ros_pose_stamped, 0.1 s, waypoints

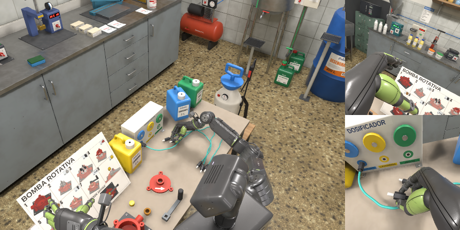R 587 -300 48, -10 71 -70, 98 -5 -19, 3, tips 13 35 124, 16 61 125, 6 45 62, -10 43 56, -22 42 51. L 335 339 406, 79 -33 -52, -48 -86 -18, 96, tips 15 12 123, 21 -106 124, 4 -106 125, -13 -107 122, -28 -104 102. Base. Camera -193 432 1180, 55 -50 -66, -64 -76 4
right_pose: {position: {x: 0.5874, y: -0.3002, z: 0.0481}, orientation: {x: -0.691, y: -0.610, z: -0.212, w: 0.324}}
right_gripper: {position: 0.0031}
right_thumb: {thumb_x: 0.0135, thumb_y: 0.0353, thumb_z: 0.1240}
right_index: {index_x: 0.0161, index_y: 0.0614, index_z: 0.1250}
right_middle: {middle_x: 0.0065, middle_y: 0.0454, middle_z: 0.0622}
right_ring: {ring_x: -0.0100, ring_y: 0.0432, ring_z: 0.0558}
right_little: {little_x: -0.0218, little_y: 0.0419, little_z: 0.0511}
left_pose: {position: {x: 0.3354, y: 0.3394, z: 0.4057}, orientation: {x: 0.831, y: -0.260, z: 0.489, w: 0.046}}
left_gripper: {position: 0.0960}
left_thumb: {thumb_x: 0.0150, thumb_y: 0.0120, thumb_z: 0.1231}
left_index: {index_x: 0.0211, index_y: -0.1056, index_z: 0.1242}
left_middle: {middle_x: 0.0039, middle_y: -0.1062, middle_z: 0.1253}
left_ring: {ring_x: -0.0126, ring_y: -0.1069, ring_z: 0.1215}
left_little: {little_x: -0.0281, little_y: -0.1044, little_z: 0.1022}
base: {forward: 0.0000, left: 0.0000, turn_left: 0.000}

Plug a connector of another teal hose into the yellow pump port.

right_pose: {position: {x: 0.5900, y: -0.2921, z: 0.0513}, orientation: {x: -0.738, y: -0.548, z: -0.222, w: 0.326}}
right_gripper: {position: 0.0000}
right_thumb: {thumb_x: 0.0164, thumb_y: 0.0481, thumb_z: 0.1200}
right_index: {index_x: 0.0172, index_y: 0.0493, index_z: 0.1212}
right_middle: {middle_x: 0.0065, middle_y: 0.0445, middle_z: 0.0631}
right_ring: {ring_x: -0.0107, ring_y: 0.0431, ring_z: 0.0559}
right_little: {little_x: -0.0213, little_y: 0.0411, little_z: 0.0514}
left_pose: {position: {x: 0.3358, y: 0.3393, z: 0.4057}, orientation: {x: 0.831, y: -0.260, z: 0.490, w: 0.046}}
base: {forward: 0.0001, left: 0.0001, turn_left: 0.000}
